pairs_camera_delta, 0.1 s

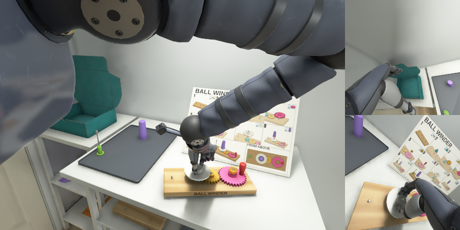R 81 176 621, 0 92 39, 39 -36 85, 23, tips 14 32 124, 25 69 125, 6 71 125, -10 42 56, -22 42 51. L -323 -371 697, 0 92 39, 1 39 -92, 96, tips 15 12 123, 21 -106 124, 4 -106 125, -13 -107 122, -28 -104 102. Camera 476, 0 -92 -39

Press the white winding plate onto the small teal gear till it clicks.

R: position x=+0 y=+0 z=+0 rotation rx=+0.1 ry=+0.0 rz=+0.0 grip=+1 thumb thumb_x=+0 thumb_y=-2 thumb_z=+0 index index_x=+0 index_y=+2 index_z=+0 middle middle_x=+0 middle_y=+2 middle_z=+0 ring ring_x=+0 ring_y=-1 ring_z=+1 little little_x=+0 little_y=+0 little_z=+0 | L: position x=+0 y=+0 z=+0
